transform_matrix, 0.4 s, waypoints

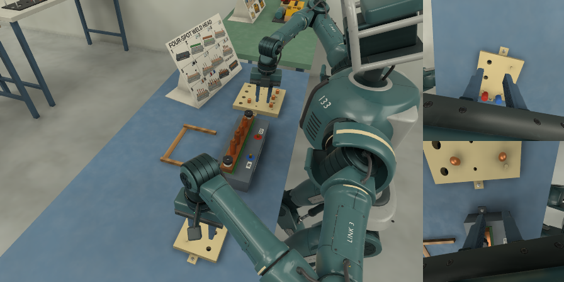R 320 -207 116, -1 1 -100, -99 -16 1, 30. L 329 402 121, 0 1 -100, 100 1 0, 35. Base. Camera 184 723 736, 26 -69 -68, -94 -35 -1
right matrix: 0.156 -0.988 -0.007 0.320 -0.988 -0.156 0.006 -0.207 -0.007 0.006 -1.000 0.116; gripper: 0.030
left matrix: -0.006 1.000 -0.003 0.329 1.000 0.006 0.009 0.402 0.009 -0.003 -1.000 0.121; gripper: 0.035
base: 0.000 0.000 0.000

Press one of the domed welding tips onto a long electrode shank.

right matrix: 0.259 -0.966 -0.005 0.295 -0.966 -0.259 0.003 -0.300 -0.004 0.004 -1.000 0.095
left matrix: -0.006 1.000 -0.003 0.329 1.000 0.006 0.010 0.402 0.011 -0.003 -1.000 0.121
